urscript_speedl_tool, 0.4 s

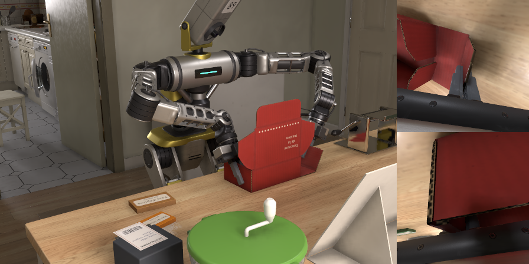R 125 599 1433, 32 82 -48, 83 0 56, 9. L 361 591 1633, -38 89 -26, 74 46 50, 3. Base. Camera 1397, -1 29 96, 100 3 0

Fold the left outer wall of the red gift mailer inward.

speedl(in_tool([0.000, 0.000, 0.000, 0.00, 0.00, 0.00]), a=5) # right
rq_move(255) # right
speedl(in_tool([-0.001, -0.016, -0.014, -0.18, 0.01, 0.00]), a=5) # left
rq_move(255) # left
set_base([0.000, 0.000, 0.000])
